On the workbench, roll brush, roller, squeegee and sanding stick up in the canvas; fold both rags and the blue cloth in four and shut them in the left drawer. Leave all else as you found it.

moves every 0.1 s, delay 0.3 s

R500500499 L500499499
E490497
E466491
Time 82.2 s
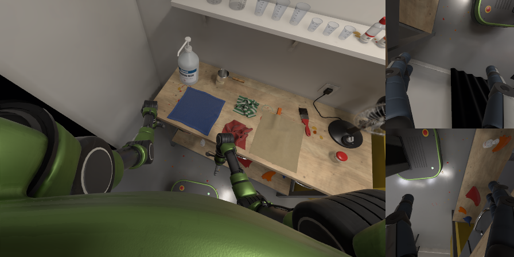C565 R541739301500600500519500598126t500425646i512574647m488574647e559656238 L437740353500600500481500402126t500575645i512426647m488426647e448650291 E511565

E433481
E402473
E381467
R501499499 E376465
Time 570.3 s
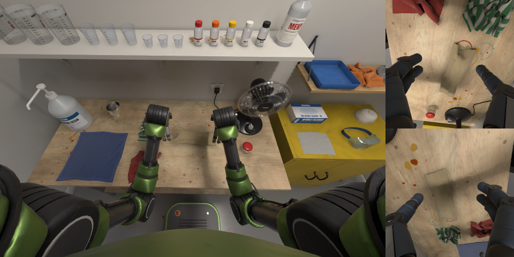C558 R535668349500600500482500402095t500444645i512556647m488556647e553657260 L467668352500600500487500599095t500556646i512445646m488444646e451657262 E500558

B499502500
B497507500
B493515500
B490524500
B486532500
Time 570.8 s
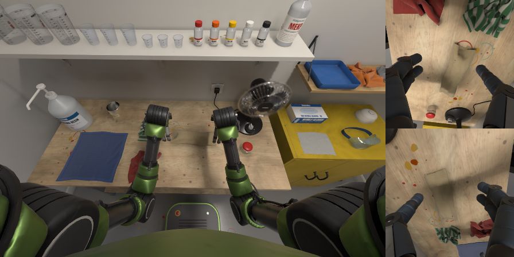C558 R535668349500600500482500402095t500444645i512556647m488556647e553657260 L467668351500600500487500599095t500556646i512445646m488444646e451657261 E500558

R495498497 B483538499
B480544499
B478550500
B476555500
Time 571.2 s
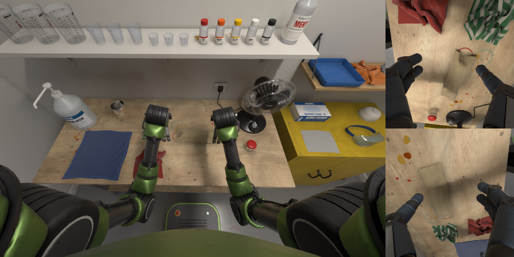C558 R534668348500600500482500402095t500444645i512556647m488556647e551657259 L466668351500600500487500599095t500556646i512445646m488444646e449657261 E500558

B474558499
B473560499
B472562499
B472564500
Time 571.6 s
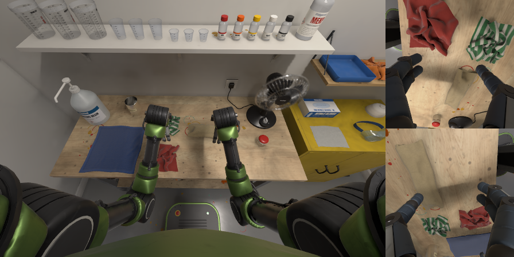C558 R534668348500600500482500402095t500444645i512556647m488556647e552657260 L467668351500600500487500599095t500556646i512445646m488444646e451657261 E500558

B472564500
B473562499
B474559499
B475555500
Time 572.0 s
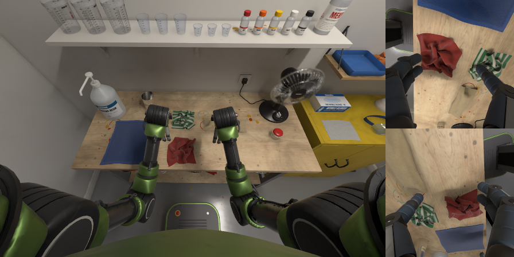C558 R535668349500600500482500402095t500444645i512556647m488556647e553657260 L467668351500600500487500599095t500556646i512445646m488444646e451657262 E500558

B477551500
B480546499
B483540499
B485534500
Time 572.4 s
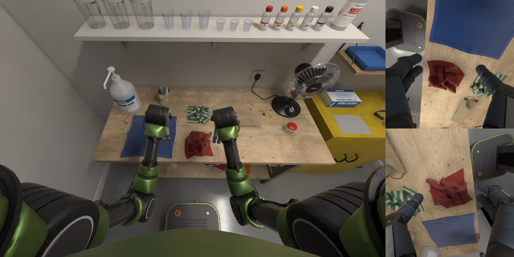C558 R535668349500600500482500402095t500444645i512556647m488556647e554657260 L468668352500600500487500599095t500556646i512445646m488444646e452657262 E500558

B488527500
B492519500
B496510500
hold
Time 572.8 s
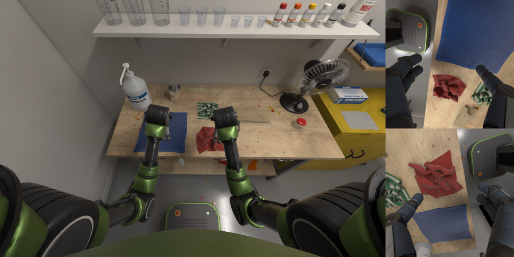C558 R535668349500600500482500402095t500444645i512556647m488556647e554657261 L468668352500600500487500599095t500556646i512445646m488444646e453657262 E500558

hold
hold
hold
hold
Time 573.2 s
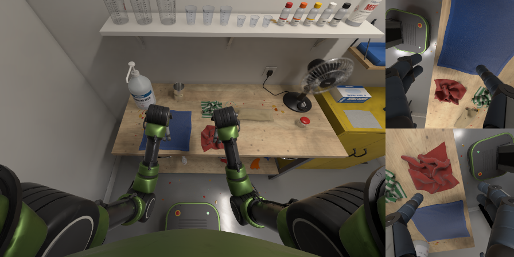C558 R536668349500600500482500402095t500444645i512556647m488556647e554657261 L468668352500600500487500599095t500556646i512445646m488444646e453656263 E500558

hold
hold
hold
hold
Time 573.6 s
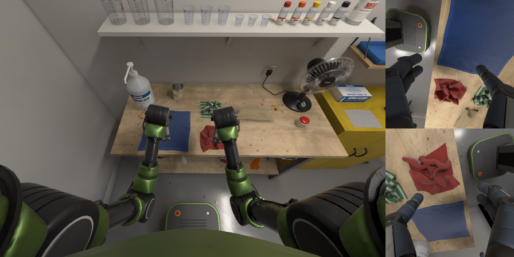C558 R534668348500600500482500402095t500444645i512556647m488556647e552657260 L467668351500600500487500599095t500556646i512445646m488444646e451657261 E500558

hold
B498505500
B494517500
B488530500
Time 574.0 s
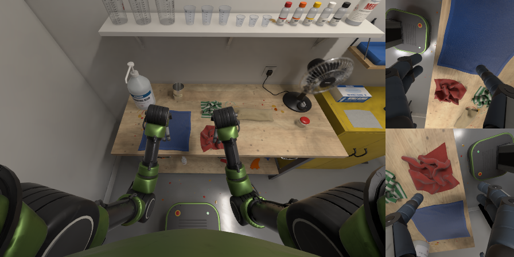C558 R535668349500600500482500402095t500444645i512556647m488556647e553657260 L467668352500600500487500599095t500556646i512445646m488444646e452657262 E500558

B484542500
B481550500
B479555500
B479555500
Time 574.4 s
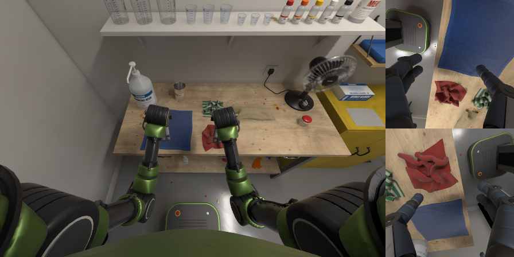C559 R533669348499600500482500402095t500444645i512556647m488556647e549657259 L466668351499600500487500599095t500556646i512445646m488444646e448656260 E500558

B480552500
B483544500
B487534500
B492522500
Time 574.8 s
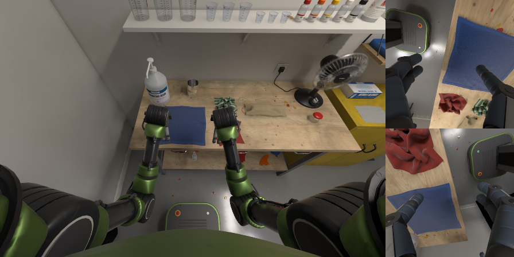C558 R535668349500600500482500402095t500444645i512556647m488556647e554657260 L468668352500600500487500599095t500556646i512445646m488444646e453657262 E500558

hold
hold
hold
hold
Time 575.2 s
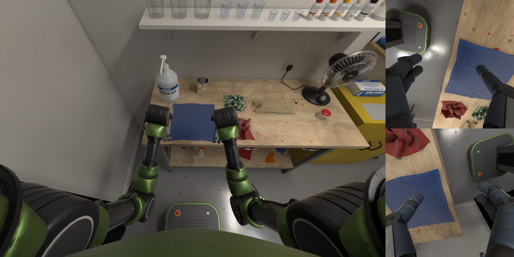C558 R536668349501600500482500402095t500444645i512556647m488556647e555657261 L468668352500600500487500599095t500556646i512445646m488444646e454656263 E500558

hold
hold
hold
hold
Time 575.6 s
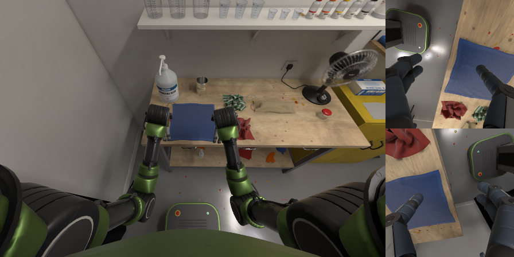C558 R534669348500600500482500402095t500444645i512556647m488556647e551657259 L467668351500600500487500599095t500556646i512445646m488444646e450656261 E500558

hold
hold
hold
hold
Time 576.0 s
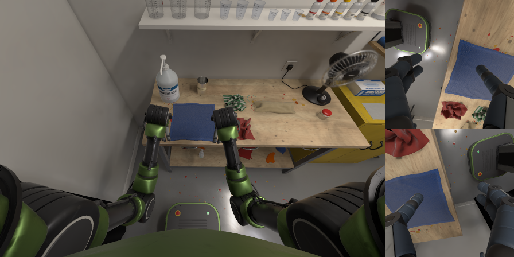C558 R535668349500600500482500402095t500444645i512556647m488556647e554657260 L467668352500600500487500599095t500556646i512445646m488444646e452657262 E500558

hold
R499501505500499500500t500509500i500492500m500492500 L500501504t500492500i500509500m500509500
R498504512t500512500i500488500m500489500 L502504511500501500500t500488500i500512500m500513500
R498507521500498500500t500512500i500488500m500489500 L505507520t500488500i500512500m500512500
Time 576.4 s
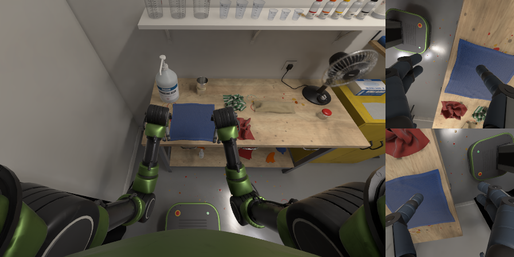C558 R535668349500600500482500402095t500444645i512556647m488556647e553657260 L467668352500600500487500599095t500556646i512445646m488444646e451657262 E500558

R497509527500497500500t500512500i500488500m500489500 L506510526500502500500t500488500i500512500m500512500
R497511530500496500500t500512500i500488500m500488500 L506512529t500488500i500512500m500512500
R497512530501496500500t500512500i500488500m500488500 L506513529500502500500t500488500i500512500m500512500
R497514529501496500500t500512500i500488500m500488500 L506514528501502500500t500488500i500512500m500512500
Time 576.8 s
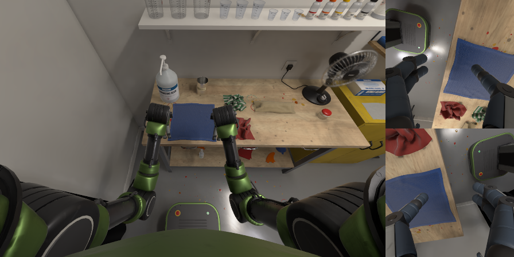C558 R534670353500600500483500401074t500454645i512545647m488546647e552656263 L468670355500600500488500599074t500546646i512455646m488455646e452656265 E500558

R497515528501496500500t500512500i500488500m500488500 L506515527501502500500t500488500i500512500m500512500
R497515529500496500500t500503499i500498499m500497499 L505516527501502500500t500496499i500503500m500503500
R497516528500496500500t500514496i500489497m500489497 L505516527t500485495i500511497m500511497
R497517528501496500500t500501500i500498500m500497500 L505517527500502500500t500497500i500502500m500502500
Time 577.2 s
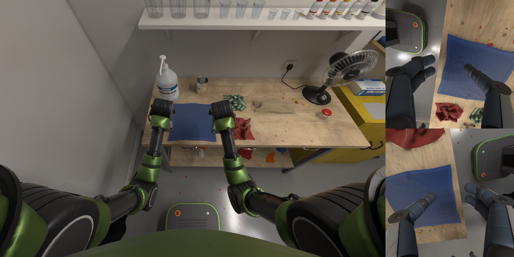C558 R533674363500600500488500401046t500469646i512532647m488533647e551655269 L470674365500600499490500600046t500532646i512469647m488469647e454654271 E500558

R498518528501496500500t500512497i500490498m500490498 L505518526t500487496i500510497m500510497
R498519527501497500500t500497502i500500501m500500501 L504519526501502500500t500504502i500499501m500499501
R498519526501497501500t500506498i500495499m500495499 L504519525501502499500i500499501
R498520525501496501500t500495502i500503501m500502501 L503520525501502499500
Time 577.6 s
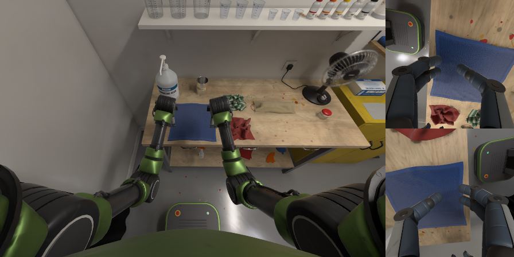C558 R532680374500600500493500400025t500480644i512522645m488523645e550652277 L472681375500600500493500600023t500519643i512479645m488479645e455652278 E500558

R498520525501496500500i500502501 L503521524501502500500
R498521525500497500500t500495502 L503521524
R498522524 L504521523
R498523524 L503522522
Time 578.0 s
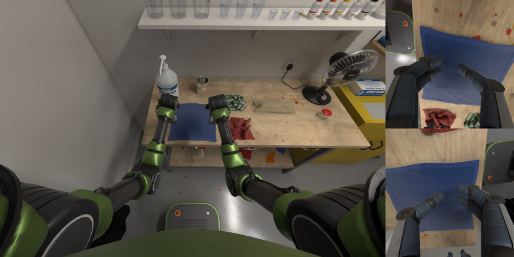C558 R531687383500600500497500400020t500482644i512519645m488520645e549650283 L473688385500600500495500600026t500522645i512479646m488478646e456649284 E500558

R498524522 L503523521
R499526519 L502525519
R499527516 L502527516
R500526512 L501526511
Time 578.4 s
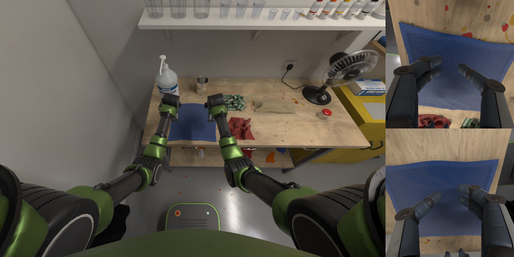C558 R531695392500600499500499400026t500478645i512521646m488522646e548646290 L474696393500600500496500600027t500523645i512479646m488478646e457645291 E500558

R500523508 L500523507
R500518504 L500518503
R500514501 L500513502
L500507500
